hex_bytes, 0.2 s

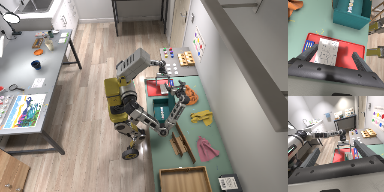R 219 1070 962, -28 19 94, 96 4 28, 110. L 176 1364 1203, 5 81 -58, -100 0 -9, 110. Base. Camera 1458, -1 79 61, 100 1 0

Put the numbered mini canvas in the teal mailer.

80080080080080080000076C7397EC80E9B57EC00E800800800
